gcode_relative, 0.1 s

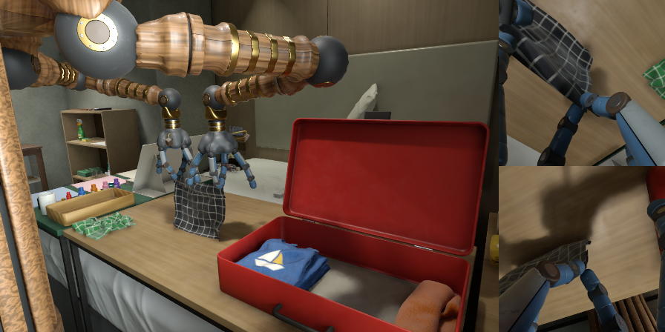R 549 -21 201, 0 0 -100, -93 -38 0, 0, tips 0 -8 179, 116 0 177, 0 11 179, -115 0 177. L 542 206 201, 0 0 -100, -100 1 0, 0, tips 0 10 180, 116 0 177, 0 -9 180, -116 0 177. Base. Camera -184 -768 502, 75 63 -23, 64 -77 -4

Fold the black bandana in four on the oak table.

T1 G91 G1 X8.3 Y-0.4 Z-3.8
T2 G91 G1 X8.5 Y0.8 Z-2.8 A0.0 B0.0 C0.0 S0.4
